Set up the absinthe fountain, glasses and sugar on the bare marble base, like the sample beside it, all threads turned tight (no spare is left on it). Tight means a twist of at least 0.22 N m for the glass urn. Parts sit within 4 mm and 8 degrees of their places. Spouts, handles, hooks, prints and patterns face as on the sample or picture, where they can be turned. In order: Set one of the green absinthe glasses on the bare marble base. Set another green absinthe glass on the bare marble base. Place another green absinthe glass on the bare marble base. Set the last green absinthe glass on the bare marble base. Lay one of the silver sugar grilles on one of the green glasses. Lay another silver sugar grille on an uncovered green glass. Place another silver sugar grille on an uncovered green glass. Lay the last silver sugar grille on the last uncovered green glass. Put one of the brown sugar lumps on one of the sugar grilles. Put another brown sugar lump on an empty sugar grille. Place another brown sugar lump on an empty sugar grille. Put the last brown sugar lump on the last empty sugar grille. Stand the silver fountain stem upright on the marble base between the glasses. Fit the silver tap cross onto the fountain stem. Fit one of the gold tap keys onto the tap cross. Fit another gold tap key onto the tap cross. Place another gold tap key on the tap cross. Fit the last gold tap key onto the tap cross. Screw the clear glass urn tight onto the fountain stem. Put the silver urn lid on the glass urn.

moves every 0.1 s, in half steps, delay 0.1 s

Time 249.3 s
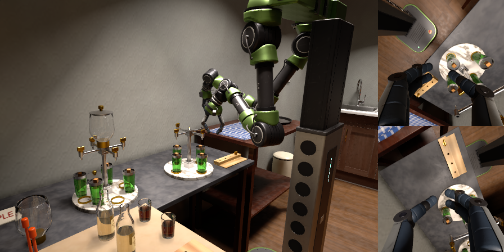C513 R533574652511599500541495409015t500484645i512516647m488515647e605558611 L535585575503600505401502514030t500523645i512476646m488476646e580567498

R625486574501526503500 L596538603504526495500
R625486574501528503500 L591544605507526494500
R623486575503528503500 L585546609507526494500
R623486575502528505500 L580550611507526494500
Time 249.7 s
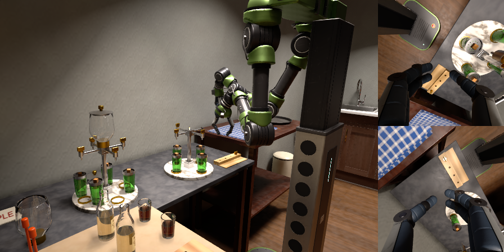C513 R550572662509600498529496404015t500484645i512516647m488515647e616562614 L549591590506600506404504527032t500525645i512476646m488476646e573568503

R624486573502526505500 L574554613504526495500
R624486573502526505500 L569556615504526495500
R624488573503526503500 L565558616504526495500
R624490573503528503500 L560560616504526495500
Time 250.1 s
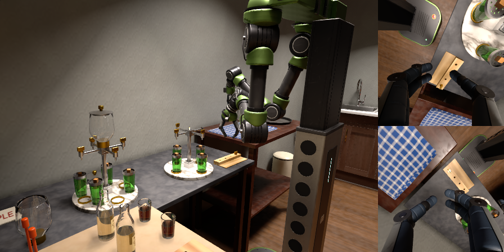C513 R570570674505600498514497401015t500484645i512516647m488515647e625565615 L561599608509599507409506540033t500526645i512475646m488475646e571569514

R624490573503528503500 L556562616504526495500
R622492572503526503500 L551564618504524495500
R619494569503526503500 L546566619504524495500
R608498562503524503500 L542570617504524495500
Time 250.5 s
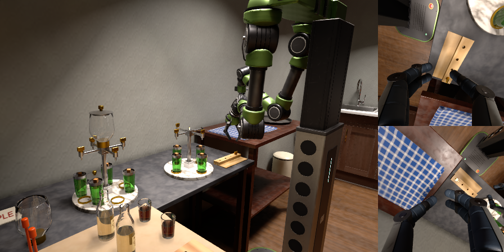C513 R592569688502600499498499400015t500484645i512516647m488515647e631566617 L571610629513599507416507554033t500526645i512475646m488475646e572569529

R594502554503520503500 L539572616504522495500
R570504540504514502500 L535576610504522495500
R546504525502510501500 L531576602504520495500
R523502512 L527574587504518495500
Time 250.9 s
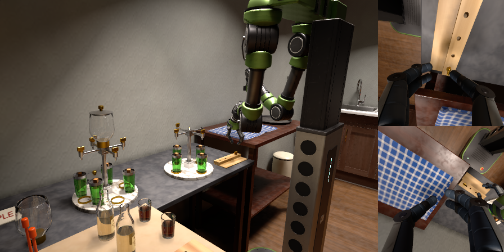C513 R606569697500600500487500401015t500484645i512516647m488515647e636566619 L577622648516598506424509565033t500526645i512475646m488475646e574565545

L520566571503514497500
L512552548503510497500
R502498496 L507536529
L504520512
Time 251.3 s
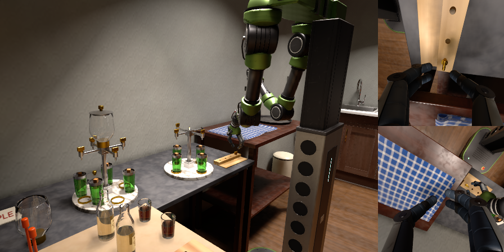C513 R608570698500600500485500401015t500484645i512516647m488515647e637566620 L581632658518598505429509570033t500526645i512475646m488475646e575560558

hold
L500502500
hold
hold
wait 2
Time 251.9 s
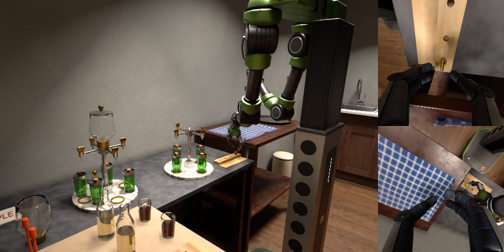C513 R608570698500600500485500401015t500484645i512516647m488515647e637566619 L581634661519598506430509571033t500526645i512475646m488475646e575559560

hold
R498496495
R496496494 L500498496
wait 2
L499498497
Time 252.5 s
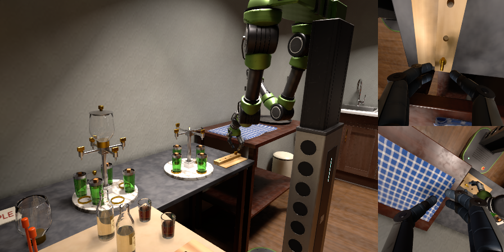C513 R608569698500600500485500401015t500484645i512516647m488515647e636566619 L581634660519598506430509571033t500526645i512475646m488475646e575559560

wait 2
L499506497t500495500i500504500m500504500
L499516497499502502500
L500528496t500495500m500504500
L500534496t500495500i500504500m500504500
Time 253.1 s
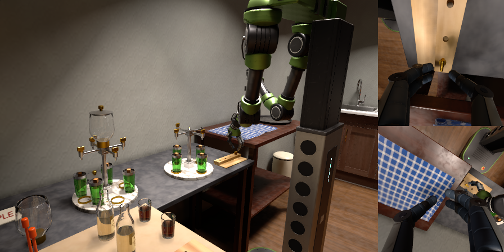C513 R608569698500600500485500401015t500484645i512516647m488515647e636566619 L581635660519598506430509571030t500524645i512477646m488477646e575559560

L500534496t500495500i500504500m500504500
L499528497t500495500m500504500
Lt500495500i500504500m500504500
Lt500495500i500504500m500504500
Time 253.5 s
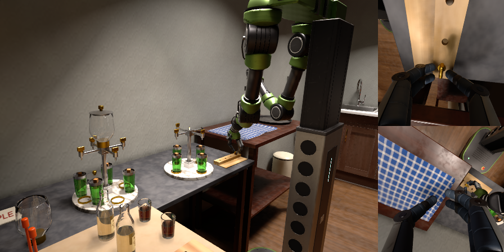C513 R608569698500600500485500401015t500484645i512516647m488515647e636566619 L581641660518598505431509571018t500517645i512482646m488482646e575558562

Lt500495500i500504500m500504500
Lt500495500i500504500m500504500
Lt500495500i500504500m500504500
Lt500497500i500504500m500504500
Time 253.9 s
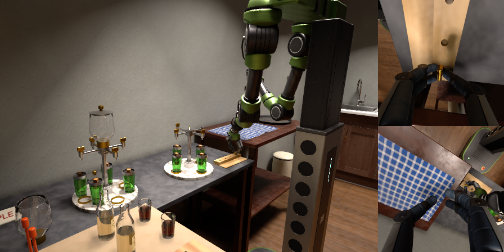C513 R608569698500600500485500401015t500484645i512516647m488515647e636566619 L581642660518598505431509571009t500512645i512486646m488486646e575558563

Lt500500499i500501500m500499500
Lt500495498i500502499m500502499
L502494496t500491496i500505498m500505498
L499486497t500488495i500507497m500509497
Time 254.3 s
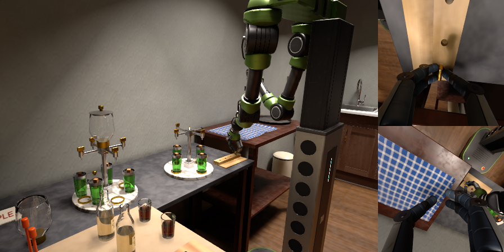C513 R608569698500600500485500401015t500484645i512516647m488515647e636566619 L581642660518598506430509571006t500510646i512488646m488487647e575558563

L496470494t500490495
L489452491i500508497
L475432481
L459418472t500491496
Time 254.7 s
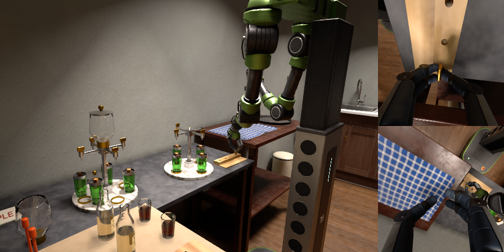C513 R608569698500600500485500401015t500484645i512516647m488515647e636566619 L580638660518598506431509571003t500508645i512488646m488488646e575559561

L443406461
L429402453500498500500
L420400447
L419398445
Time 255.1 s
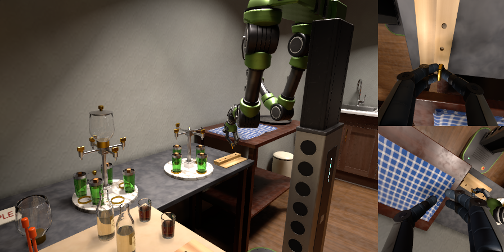C513 R608569698500600500485500401015t500484645i512516647m488515647e636566619 L572625655518598506430509571003t500508645i512488646m488488646e572563553

L417398444
L416398446498498499500
L415400445
L413402444
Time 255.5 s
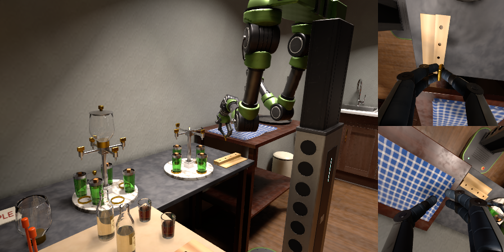C513 R608569698500600500485500401015t500484645i512516647m488515647e636566619 L561611648518598506430509571003t500508645i512488646m488488646e569565546

L412404442
L410406441500498500500
L408408440
L407412438
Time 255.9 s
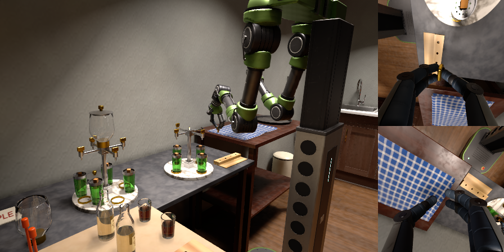C513 R608569698500600500485500401015t500484645i512516647m488515647e636566620 L545593638519598506429509570003t500508645i512488646m488488646e565566543

L405422437
L406438439498498499500
L415462445
L429486453
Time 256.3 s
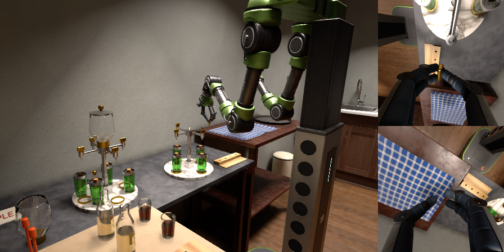C513 R608569698500600500485500401015t500484645i512516647m488515647e636566619 L530580629519598506428509569003t500508645i512488646m488488646e561565543

L450504464
L471512477
L486510488
hold
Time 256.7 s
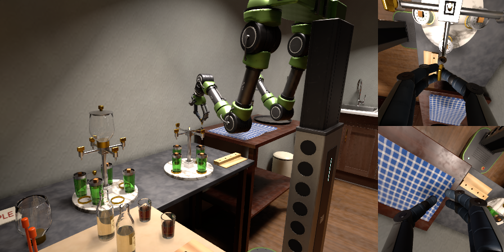C513 R607569698500600500485500401015t500484645i512516647m488515647e636566619 L521579623519598506428510569003t500508645i512488646m488488646e558565541

L499502497
hold
hold
hold
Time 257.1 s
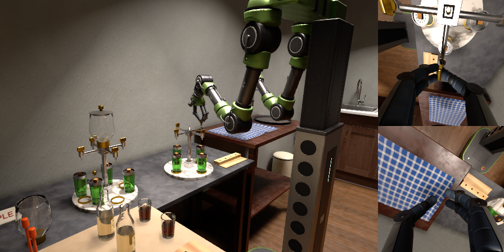C513 R608569698500600500485500401015t500484645i512516647m488515647e636566619 L519580622519598506428510569003t500508645i512488646m488488646e558566541

hold
L502502496499498502500t500492497m500509496
L503504497
L503506497500498504500
L503506497
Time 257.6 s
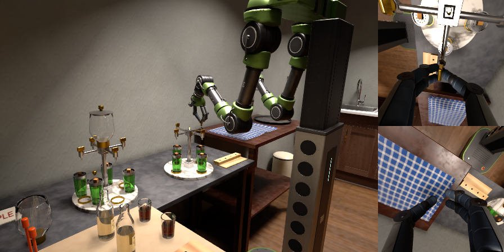C513 R607569698500600500485500401015t500484645i512516647m488515647e636566619 L519581622518598505427510568003t500509645i512488646m488488646e559566541

L503508497
L502510496
L501512498
L501512498
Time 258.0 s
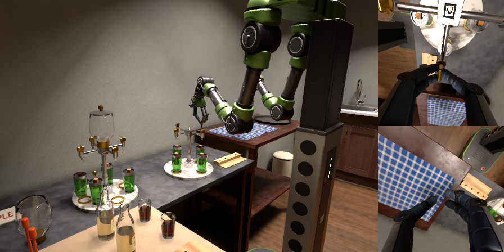C513 R608569698500600500485500401015t500484645i512516647m488515647e636566619 L520582622517598506427508568003t500509645i512488646m488488646e560566540

L501512498
L502512496
L502512496
L501512498
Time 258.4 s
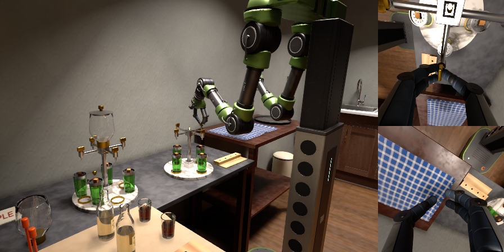C513 R607569698500600500485500401015t500484645i512516647m488515647e636566619 L520584622517598506427509568003t500509645i512488646m488488646e560566539

L501512498
hold
L501504498
hold
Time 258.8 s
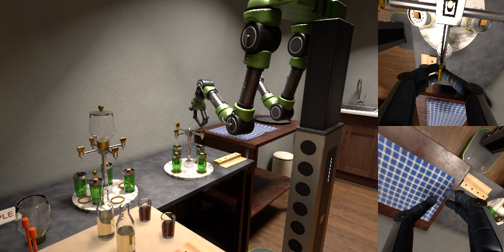C513 R607569698500600500485500401015t500484645i512516647m488515647e636566619 L520587622517598506427509568003t500509645i512488646m488488646e560567538

L501500498
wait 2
Lt500495498i500504498m500504498
L502496496t500499500i500501500m500501500
L502490496t500502500i500498500m500499500
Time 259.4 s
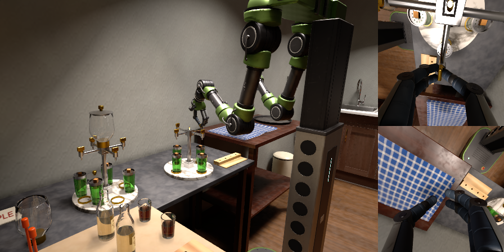C513 R607569698500600500485500401015t500484645i512516647m488515647e636566619 L520587622517598506427508568004t500509645i512488646m488488646e561567538

L501482498t500503500i500497500m500497500
L501468498t500504500i500496500m500496500
L498452499t500510500i500492500m500492500
L494430500t500517500i500485500m500484500
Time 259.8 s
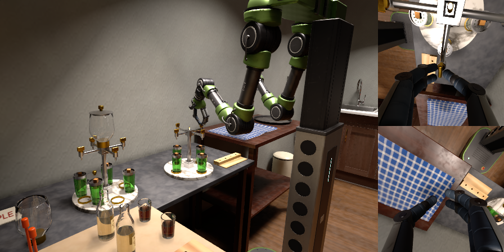C513 R607569698500600500485500401015t500484645i512516647m488515647e636566619 L520585622517598506427509568010t500512646i512485646m488485646e560566539

L487414499500498500500t500523499i500478500m500478500
L473398502500496500500t500526499i500474500m500473500
L459392505498492499500t500527500i500472500m500472500
L439392507498488499500t500527500i500472500m500472500
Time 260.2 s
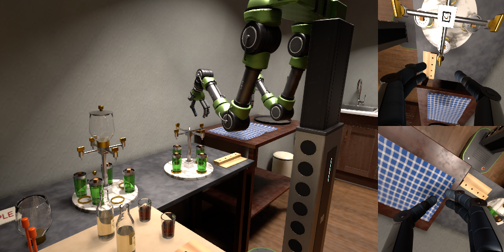C513 R608569698500600500485500401015t500484645i512516647m488515647e636566619 L517570623517598506426508567063t500540645i512460647m488459647e557564544

L420402504498484499500t500524500i500477500m500477500
L407420494497480501500m500487500
L401442478497476501500i500494499
L408472455497472503500
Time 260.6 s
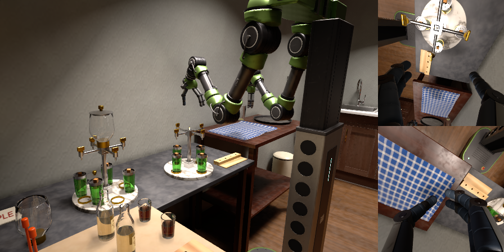C513 R607569698500600500485500401015t500484645i512516647m488515647e636566619 L505556624516598507421509560116t500567646i512434647m488433647e547558555

L422502431498470504500
L449534414499472502500
L473560404499476502500
L492582406497480501500
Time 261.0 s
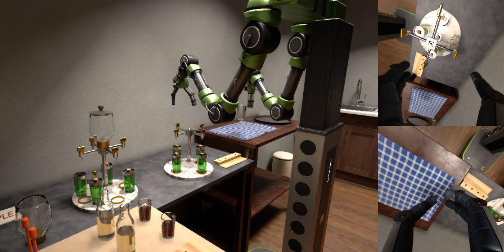C513 R607569698500600500485500401015t500484645i512516647m488515647e636566619 L493556614514599508412509547118t500568645i512433646m488433647e541557554

L503596415497484501500
L508604430497486501500
L510606446
L507600462499494502500
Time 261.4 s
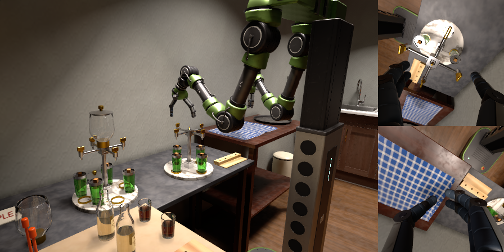C513 R608569698500600500485500401015t500484645i512516647m488515647e636566619 L492569602513599508408509539118t500568645i512433646m488433647e549564540

L506588474500496500500
L504566484
L502546490
L502526494
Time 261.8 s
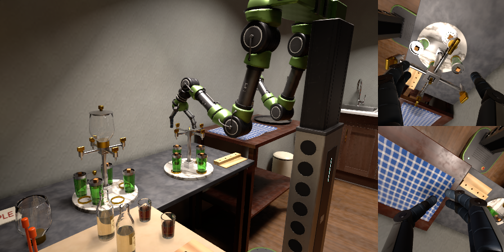C513 R607569698500600500485500401015t500484645i512516647m488515647e636566619 L493585597513599508407509536118t500568645i512433646m488433647e557567532

hold
hold
hold
hold
hold
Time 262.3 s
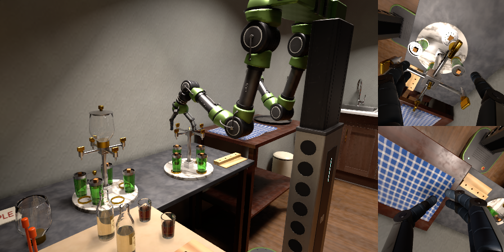C513 R607569698500600500485500401015t500484645i512516647m488515647e636566619 L493587596513599508407509536118t500568645i512433646m488433647e558568531

B498505500
B495514500
B492526499
B490537499
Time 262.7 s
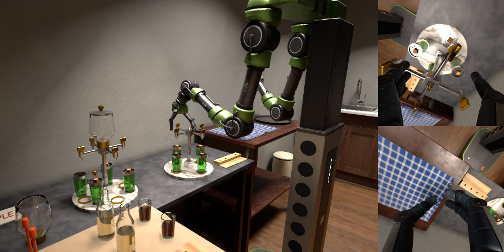C513 R607570696500600499485499401015t500484645i512516647m488515647e635566617 L492587594513599508407509536118t500568645i512433646m488433647e557568528

B488546499
B486554499
B484559499
B482563499
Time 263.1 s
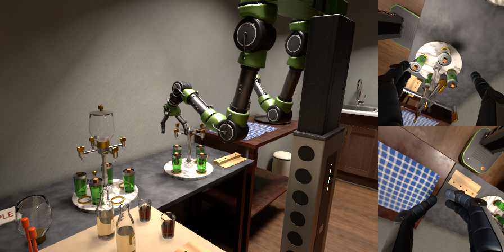C513 R596569676500600500485500401015t500484645i512516647m488515647e626566600 L482587575513599508407509536118t500568645i512433646m488433647e548568512

B481565499
B482567499
B482565499
B483562499
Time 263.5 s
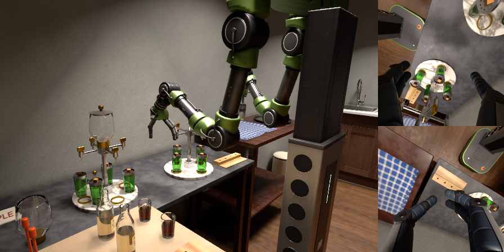C513 R583569651500600500484500401015t500484645i512516647m488515647e613566576 L468587550513599508407509537118t500568645i512433646m488433647e535568487

B484557499
L502498501 B487551499
B489542499
B491532499
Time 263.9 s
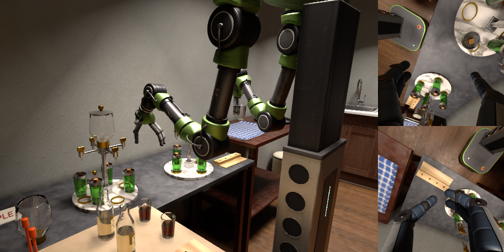C513 R571569629500600500484500401015t500484645i512516647m488515647e601566553 L456587529513599509408509537118t500568645i512433646m488433647e522568465

B493522500
B497512500
hold
hold
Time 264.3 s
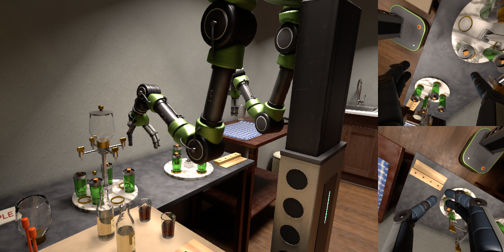C513 R567569622500600500484500401015t500484645i512516647m488515647e596566544 L452587522513599509408509537118t500568645i512433646m488433647e517567456

hold
hold
hold
hold
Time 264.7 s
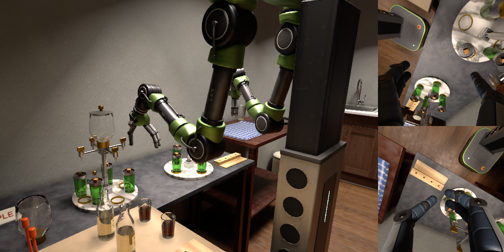C513 R568570623500600500484500401015t500484645i512516647m488515647e596566544 L453587523513599508408509537118t500568645i512433646m488433647e517567456

hold
hold
hold
L501490498
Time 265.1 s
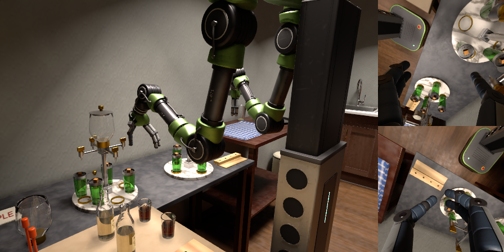C513 R568569622500600500484500401015t500484645i512516647m488515647e596566544 L452587522513599508408509537118t500568645i512433646m488433647e517568456

L499480491500498500500
L496460479500496500500
L489442463499492502500
L481432442499486502500
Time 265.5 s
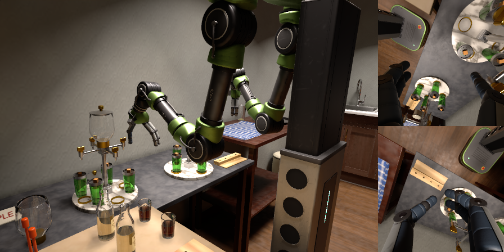C513 R568569623500600500484500401015t500484645i512516647m488515647e596566544 L452585521513599508407509536118t500568645i512433646m488433647e516567456

L471434419498480504500
L462448398497474503500
L456466382497470503500
L448484375497468503500
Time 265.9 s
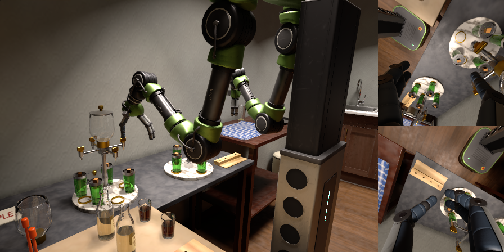C513 R568569623500600500484500401015t500484645i512516647m488515647e596566544 L447574508510599509404508525118t500568645i512433646m488433647e514567456

L443500370496466505500
L437514374494466504500
L431524378494466504500
L425530384494466504500
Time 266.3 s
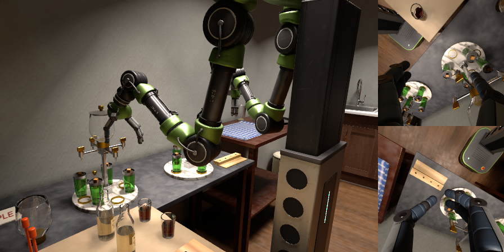C513 R568569622500600500484500401015t500484645i512516647m488515647e596566544 L437574488507599509400506507118t500568645i512433646m488433647e514568451

L418536390494466504500
L411540396494464504500
L405544404494464504500
L400548413494466504500
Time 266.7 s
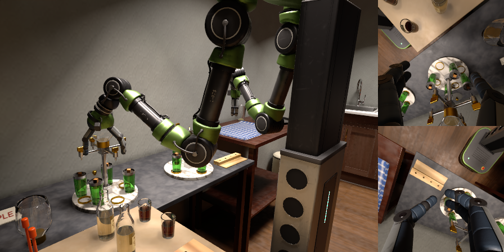C513 R568569623500600500484500401015t500484645i512516647m488515647e596566544 L426579473505600507401505490118t500568645i512433646m488433647e511567449

L397550420494466504500
L391554429494466504500
L389556434495466502500
L386556442495468502500
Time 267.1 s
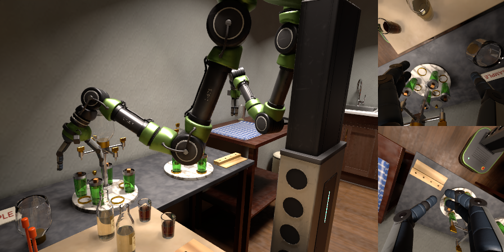C513 R568569623500600500484500401015t500484645i512516647m488515647e596566544 L407588458502600505405503469118t500568645i512433646m488433647e503565448

L383558447495468502500
L383560454494470504500
L386562457494472504500
L398558464495474502500
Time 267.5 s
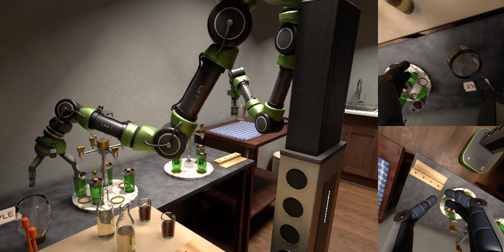C513 R568569622500600500484500401015t500484645i512516647m488515647e596566544 L388598450501600503412502453118t500568645i512433646m488433647e489560448

L415552471495478502500
L439540481497484503500
L462528488
L480514496499496502500
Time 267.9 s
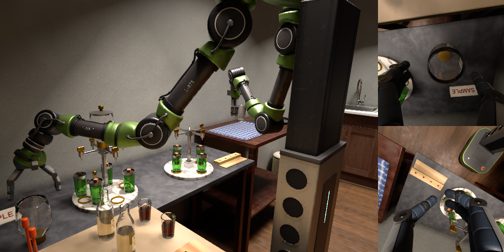C513 R567569622500600500484500401015t500484645i512516647m488515647e596566544 L376606445501600500418501443118t500568645i512433646m488433647e476552448

L492504499499498502500
L500500500
hold
hold
hold
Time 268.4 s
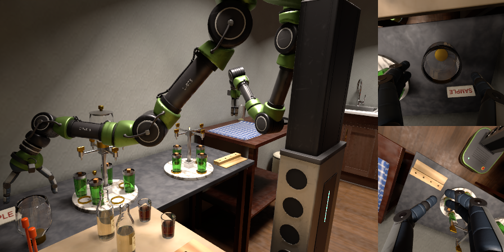C513 R568569622500600500484500401015t500484645i512516647m488515647e596566544 L373608444500600500419500442118t500568645i512433646m488433647e473551448

hold
L504498502
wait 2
L502504501
L503514499
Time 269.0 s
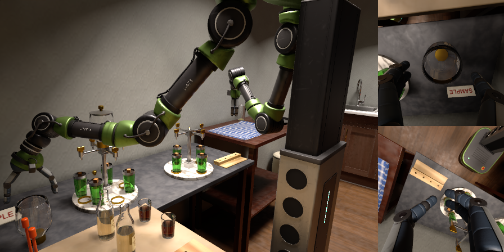C513 R568569622500600500484500401015t500484645i512516647m488515647e596566544 L373608445500600500419500442118t500568645i512433646m488433647e474551448

L501532498
L502548496
L502558496500498500500
L503562499
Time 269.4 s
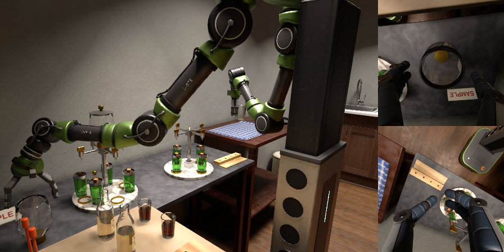C513 R568569622500600500484500401015t500484645i512516647m488515647e596566544 L373614444500600500419500442118t500568645i512433646m488433647e473550448

L502552501
L502538501
L503520499
L504510500
